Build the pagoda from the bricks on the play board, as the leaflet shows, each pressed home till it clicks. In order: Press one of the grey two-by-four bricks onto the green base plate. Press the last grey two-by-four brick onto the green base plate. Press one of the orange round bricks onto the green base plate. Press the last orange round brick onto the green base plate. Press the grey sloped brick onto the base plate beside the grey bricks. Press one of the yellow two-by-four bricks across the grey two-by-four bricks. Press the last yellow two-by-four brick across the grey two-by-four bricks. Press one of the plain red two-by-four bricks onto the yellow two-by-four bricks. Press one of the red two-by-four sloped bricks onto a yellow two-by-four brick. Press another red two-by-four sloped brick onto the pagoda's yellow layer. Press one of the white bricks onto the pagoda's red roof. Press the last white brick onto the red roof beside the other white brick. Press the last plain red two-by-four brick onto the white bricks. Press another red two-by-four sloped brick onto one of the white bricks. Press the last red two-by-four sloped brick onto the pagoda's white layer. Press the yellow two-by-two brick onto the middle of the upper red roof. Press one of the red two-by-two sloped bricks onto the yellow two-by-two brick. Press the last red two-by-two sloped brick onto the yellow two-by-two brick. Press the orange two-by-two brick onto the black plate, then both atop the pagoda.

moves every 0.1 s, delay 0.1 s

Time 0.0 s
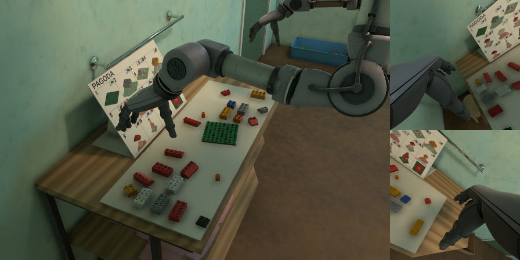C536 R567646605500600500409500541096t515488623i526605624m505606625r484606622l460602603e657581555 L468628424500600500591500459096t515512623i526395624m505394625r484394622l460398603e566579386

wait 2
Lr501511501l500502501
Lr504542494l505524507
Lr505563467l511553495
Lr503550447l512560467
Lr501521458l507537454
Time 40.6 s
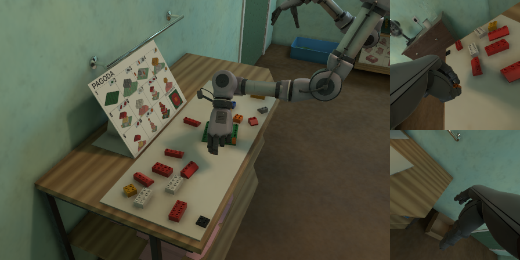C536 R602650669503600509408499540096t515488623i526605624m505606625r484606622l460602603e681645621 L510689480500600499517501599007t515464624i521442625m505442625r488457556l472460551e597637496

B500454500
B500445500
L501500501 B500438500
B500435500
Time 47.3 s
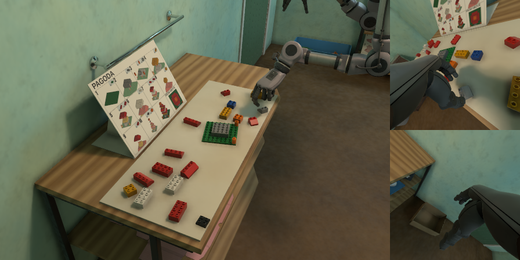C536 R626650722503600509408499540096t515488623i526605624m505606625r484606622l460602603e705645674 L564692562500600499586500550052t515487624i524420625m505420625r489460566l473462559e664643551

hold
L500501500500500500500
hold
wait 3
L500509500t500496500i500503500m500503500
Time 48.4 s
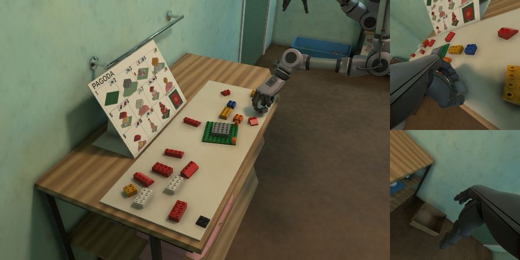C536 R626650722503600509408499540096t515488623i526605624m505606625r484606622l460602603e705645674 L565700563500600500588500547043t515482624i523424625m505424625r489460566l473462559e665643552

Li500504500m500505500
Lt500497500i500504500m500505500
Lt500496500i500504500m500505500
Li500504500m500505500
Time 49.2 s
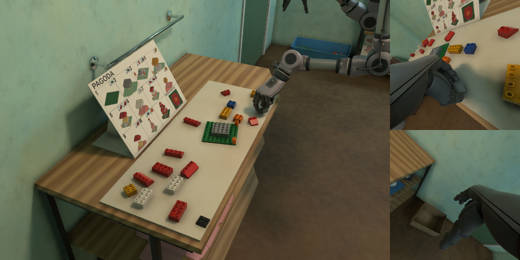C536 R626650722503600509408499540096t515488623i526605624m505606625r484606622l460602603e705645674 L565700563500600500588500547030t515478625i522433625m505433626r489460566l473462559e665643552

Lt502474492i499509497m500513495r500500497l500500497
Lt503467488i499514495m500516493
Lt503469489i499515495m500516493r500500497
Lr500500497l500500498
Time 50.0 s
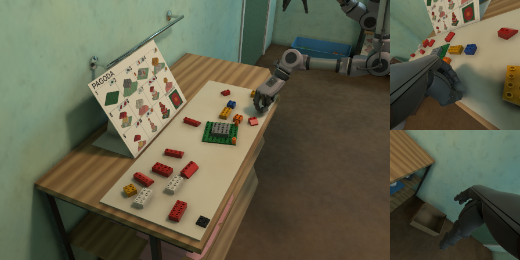C536 R626650722503600509408499540096t515488623i526605624m505606625r484606622l460602603e705645674 L565699563500600500588500547023t515473624i522437624m505433625r489460559l473462554e665643552

L493479495500521500500t502480494i500506499m500514495l500499498
L488483491500535500500r500499498l500499498
L485487489500542500500t502478493m500515494r500499499
L485490489501544500500t502475492i499508498m500517493r500499499l500499499
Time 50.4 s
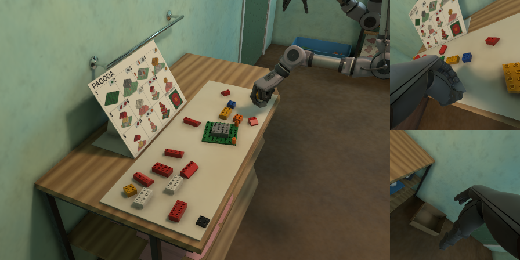C536 R626650722503600509408499540096t515488623i526605624m505606625r484606622l460602603e705645675 L561691560500600499599500513023t516473624i522436625m505433626r488459557l473461552e664641540

L486493490501543500500t502473490i499510496m500518491r500498499
L486493490501544500500t502472489i499511496m500519491l500499499
L485495489501543500500
L485496489500543500500
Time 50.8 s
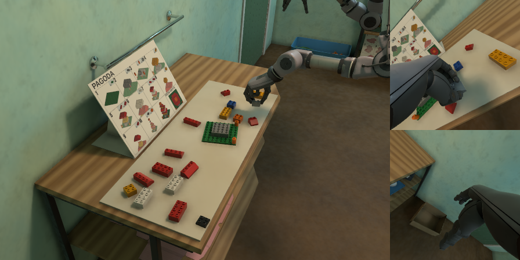C536 R626650722503600509408499540096t515488623i526605624m505606625r484606622l460602603e705645675 L556688556500600499588500453023t516472624i522436624m505433626r488457556l472460551e653629516

L485497490500543500500
L485497490501543499500
L485498490501544499500
L485498490501542500500
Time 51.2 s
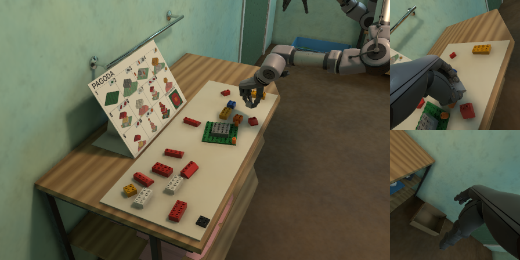C536 R626650722503600509408499540096t515488623i526605624m505606625r484606622l460602603e705645674 L550688552500600499545499411023t516472624i522436624m505433626r488457555l472460551e635619506

L486500492501539500500
L488502493500535499500
L491504495500527499500
L494505497500520499500
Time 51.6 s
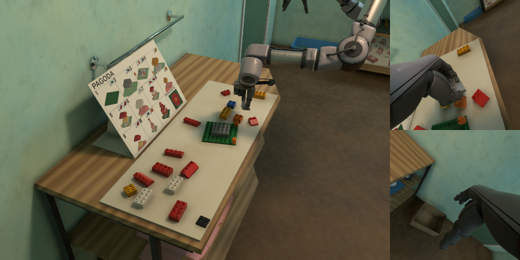C536 R626650722503600509408499540096t515488623i526605624m505606625r484606622l460602603e704645674 L545688548499600499493499400023t516472623i522436624m505433626r488457555l472460551e619621516

L497504498500511500500
hold
L500500499499500500500
hold
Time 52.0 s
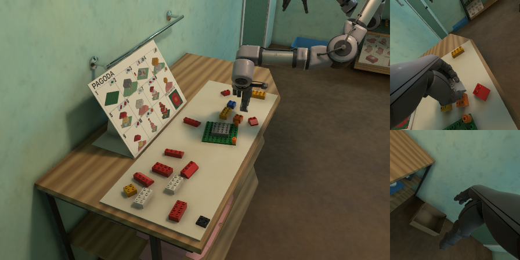C536 R626650722503600509408499540096t515488623i526605624m505606625r484606622l460602603e705645674 L544689548499600500479500402023t516472623i522436624m505433626r488457555l472460551e613622522

B500502500
Lt501473490m500520491 B500510500
B500524499
B500540499
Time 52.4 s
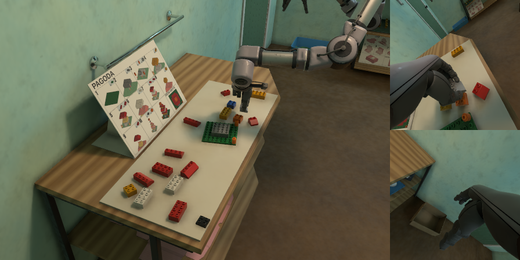C536 R625649721503599509408499540096t515488623i526605624m505606625r484606622l460602603e704645673 L543690546499600500480500402023t515472624i522436624m505433626r488457555l472460551e613622521

B500550499
B500554499
B500548499
B499535499
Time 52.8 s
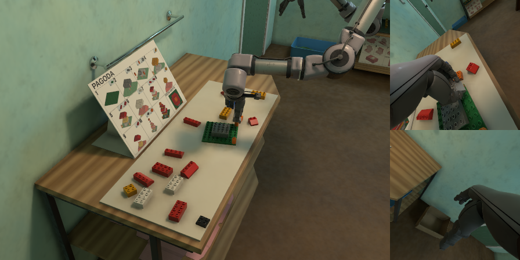C536 R616650701503600509409499540096t515488623i526605624m505606625r484606622l460602603e697645656 L534689527499600499479499402023t515472624i522436624m505433626r488457555l472460551e605622504

B499518500
hold
hold
hold
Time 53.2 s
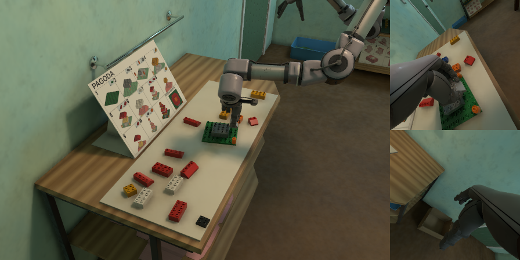C536 R614650695503600509409499540096t515488623i526605624m505606625r484606622l460602603e693645647 L531689520499600500479499402023t515472624i522436624m505433626r488457555l472460551e601622495

hold
Li499510497m500521490
hold
hold
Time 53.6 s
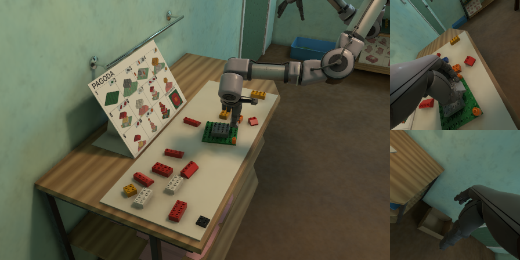C536 R614650695503600509409499540096t515488623i526605624m505606625r484606622l460602603e693645647 L531689521499600499479499402023t515472624i522436624m505433626r488457555l472460551e601622496

hold
hold
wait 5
L501500500
L504500501 B502502500
